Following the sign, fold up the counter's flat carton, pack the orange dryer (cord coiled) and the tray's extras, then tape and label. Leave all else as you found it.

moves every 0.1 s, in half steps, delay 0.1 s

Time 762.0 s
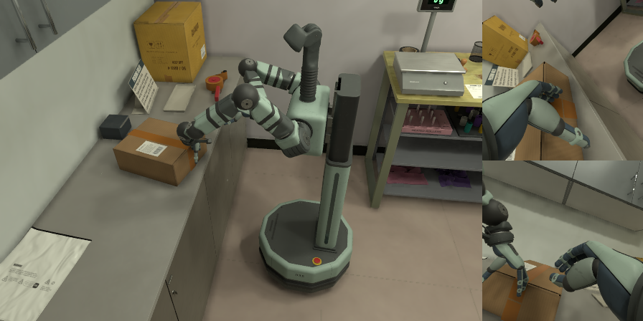C540 R465719576421552467439434542012t513527604i518552605m503552606r490553602e493694649 L434744552500600491502491400081t513511603i518411604m503410605r489410602e490659523

hold
L508492499
L515482494r499500500
L516460491r500501500
L510438492r501501500
L496430495500494500500r502501500
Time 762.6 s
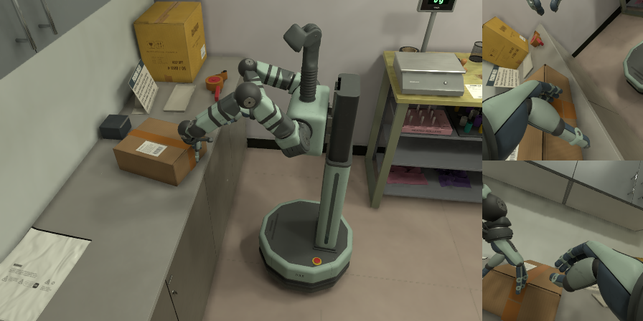C540 R465719576421552467439434542012t513527604i518552605m503552606r490553602e493694649 L436741550500600491502491400081t513511603i518411604m503410605r488409602e493657522

L480440500500488500500
L460466504499478498500
L444488506501470497500
L435498510501464497500
L434500508502462499500
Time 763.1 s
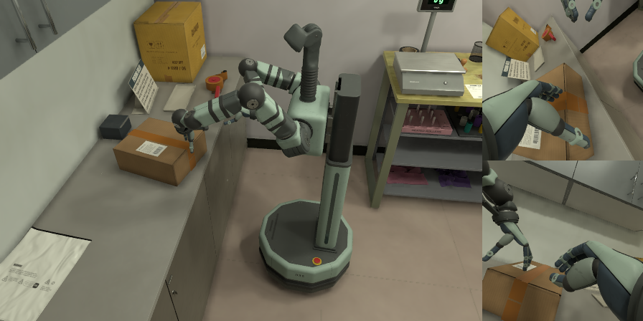C540 R465719576421552467439433542012t513527604i518552605m503552606r490553602e493694649 L429729550503600492516491402081t513511603i518411604m503410605r490410602e494657519

L437500509500462500500
L437498509500464500500
L437498509500464500500
L434500508502464499500
L434500508502464499500
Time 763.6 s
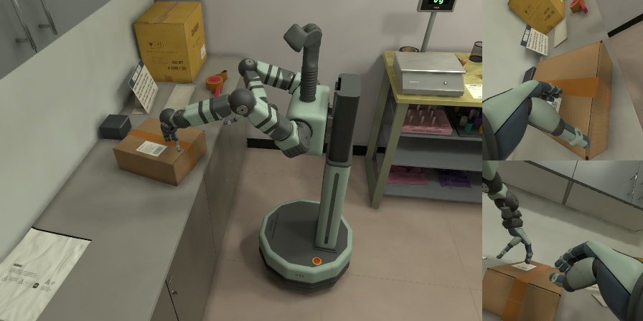C540 R465719576421552467439434542012t513527604i518552605m503552606r490553602e493694649 L411729552507600494547492412081t513511603i518411604m503410605r490410602e486663521

L436500507500462500500
L437500509500462500500
L437500509500464500500
L438506509500470500500
L442514507500478500500
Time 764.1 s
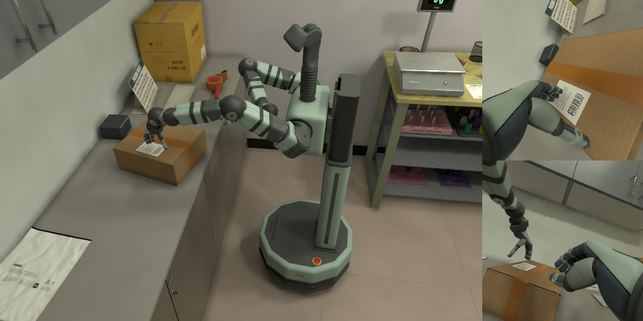C540 R465719576421552467439434542012t513527604i518552605m503552606r490553602e493694649 L393729554509600498574492433081t513511603i518411604m503410605r490410602e477672526

L448524506500488500500
L461530506
L479528502
L496522500
L503514501
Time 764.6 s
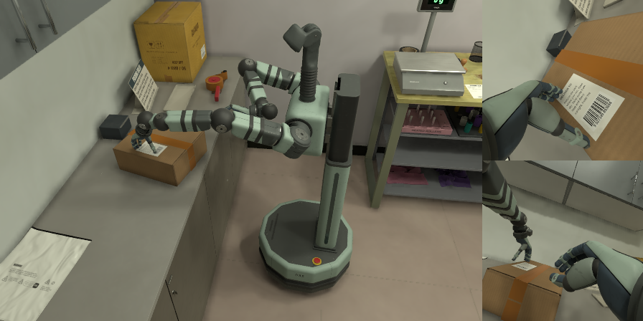C540 R465719576421552467438434542012t513527604i518552605m503552606r490553602e493694649 L381736555510599499580491441081t513511603i518411604m503410605r490410602e468687529

L505510502500500500500
L505510502
hold
L504508500m501500501
hold
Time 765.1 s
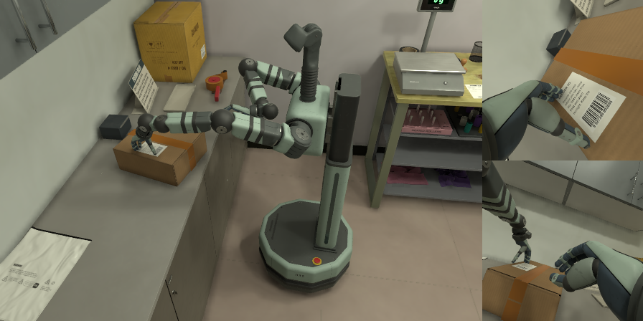C540 R465719576421552467439433542012t513527604i518552605m503552606r490553602e493694649 L381737555509600499580493441081t513511603i518411604m503410605r490410602e468688529

Lm501500501
L510506498
L519506494
L530506489
L540504487m501504501
L547504482
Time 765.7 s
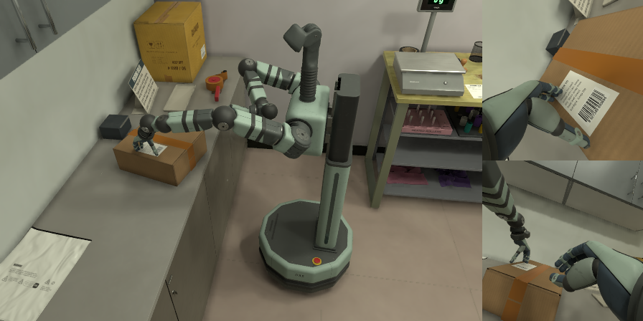C540 R465719576421552467439434543012t513527604i518552605m503552606r490553602e493694649 L384737553509600500580493441081t513511603i518411604m503405604r490410602e470683528

L552504478m501507502
L552504478m501508502
L552504478
L552504478m500508501
L551504481
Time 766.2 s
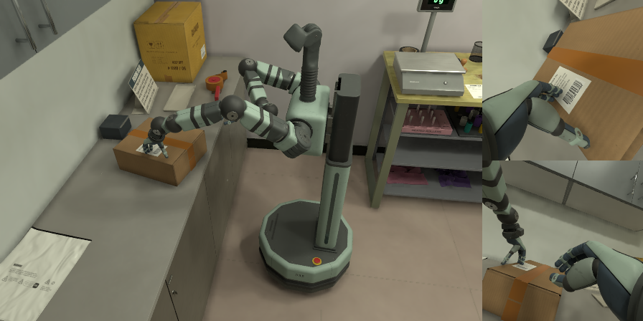C540 R465719576421552467439433542012t513527604i518552605m503552606r490553602e493694649 L395737548509600500580493441081t513511603i518411604m504408605r490410602e478671525

L546504491m499507501
L540504507
L534504525
L529504538
L526504546m501502501
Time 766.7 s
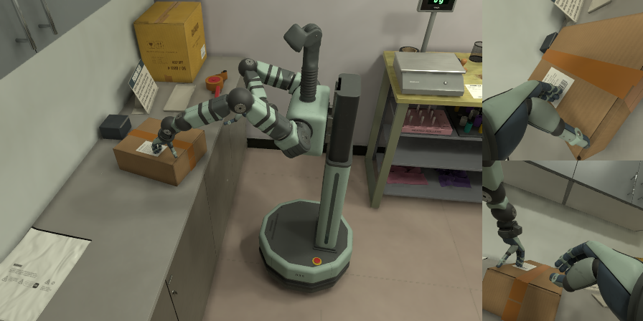C540 R465719576421552467439433542012t513527604i518552605m503552606r490553602e493694649 L404737550509600500580493441081t513511603i518411604m502414605r490410602e485663524

L519506544
L498506538m502499501
L478506531m502497501
L463506526m502495500
L458506524m501493500
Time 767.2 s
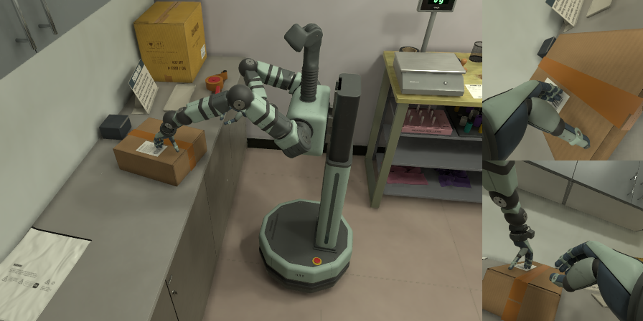C540 R465719576421552467439433542012t513527604i518552605m503552606r490553602e493694649 L403737559509600500580492441081t513511603i518411604m504417606r490410602e485663529

L457506522m500491499
L457506522m500491499
L457508522m499491499
L459506522m499493499
L465506519
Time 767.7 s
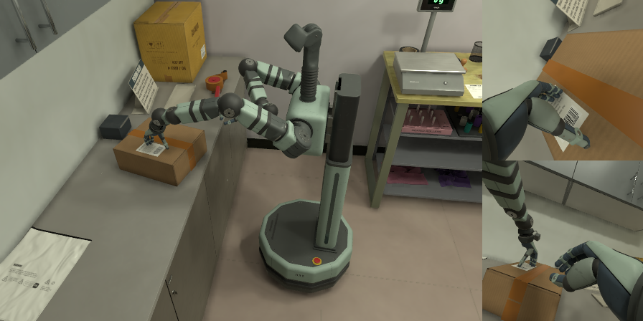C540 R465719576421552467439433543012t513527604i518552605m503552606r490553602e493694649 L390737565509600500580492441081t513511603i518411604m504410605r490410602e474676533

L474506515
L486506508m499497500
Lm499498500
Lm499499500
hold
Rt500497500i500502500m500502499r499502500 L504504500m498500500
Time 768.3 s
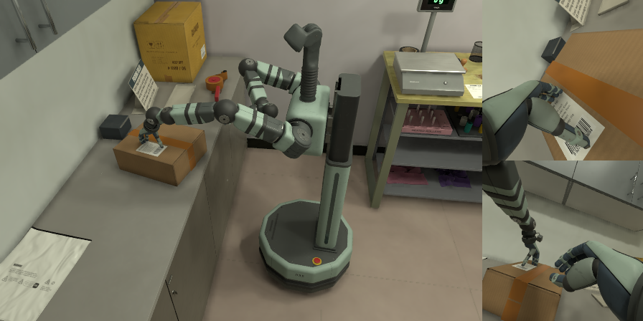C540 R465719576421552467439433542012t513527604i518552605m503552606r490553602e493694649 L386737566509600499580492441081t513511603i518411604m504408605r490410602e471681535

R500498504t500494500i500506500m500506499r499506500 L504492500
R499498507t500491500i500509500m500509500r500509500 L504476498m498501501
R498496510t500489500i500511500m500511500r500511500 L509456490m500502501
R497494512t500488500i500511500m500511500r500511500 L520444474m501502500
R497492514t500489500i500510500m500510500r500510500 L534442453m501502500
R497494514 L542446435
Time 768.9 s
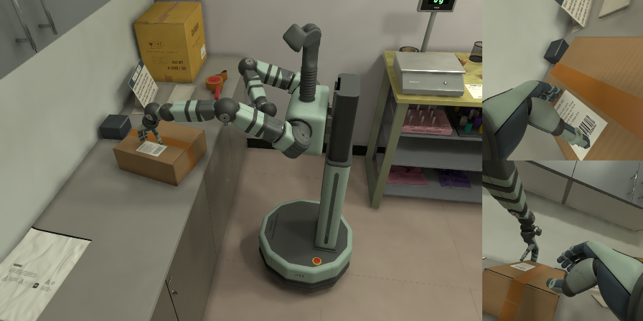C540 R464718578421552467439434543036t512515604i518564605m503564605r489565602e494694651 L387730564510599499580491441081t513511603i518411604m503409605r490410602e473677533

R497494514 L544448425
R495496515 L544450425
R495494513 L543450428
R495494513 L544452429
R497494512 L538458441
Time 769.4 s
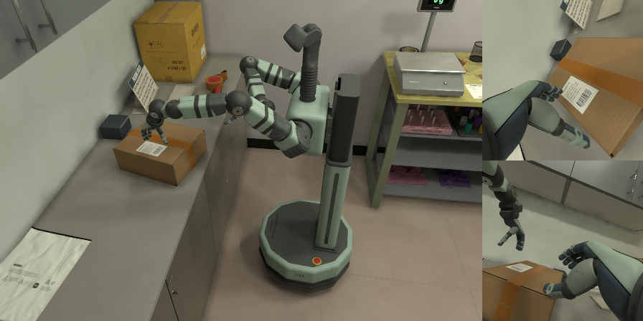C540 R462717581421552467439433542050t512508604i518570605m503570605r489571602e495695656 L398717545510599499580491441081t513511603i518411604m503410605r490410602e485664522

R498496512 L529468455
L516482476
hold
L503498501
hold
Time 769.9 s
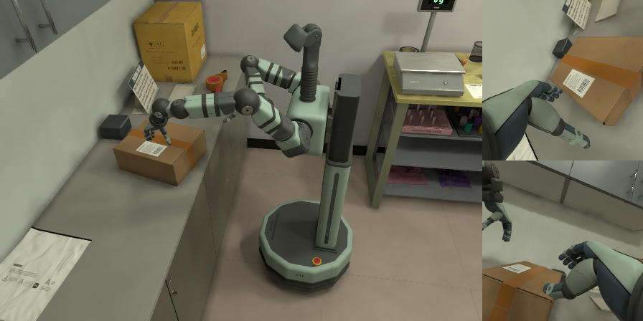C540 R461716583421552467439433542050t512508604i518570605m503570605r489571602e496695658 L404711535510599499580491441081t513511603i518411604m503410605r490410602e491660517

hold
hold
hold
hold
hold
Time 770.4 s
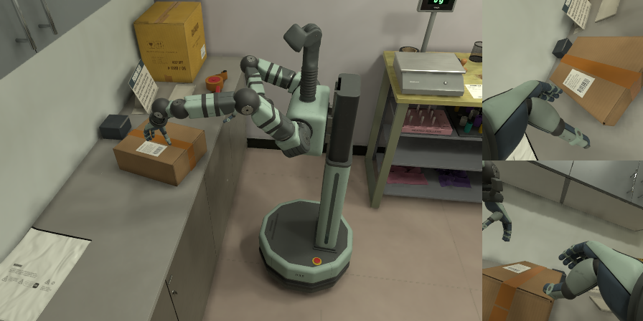C540 R461716583421552467439433542050t512508604i518570605m503570605r489571602e496695658 L404711535510599499580491441081t513511603i518411604m503410605r490410602e491660517

hold
hold
hold
hold
hold
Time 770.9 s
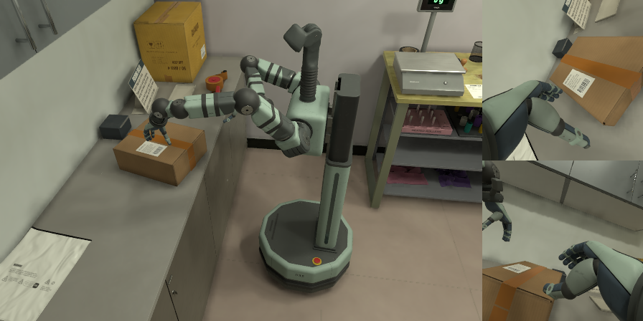C540 R461716583421552467439433542050t512508604i518570605m503570605r489571602e496695658 L404711535510599499580491441081t513511603i518411604m503410605r490410602e491660517

done
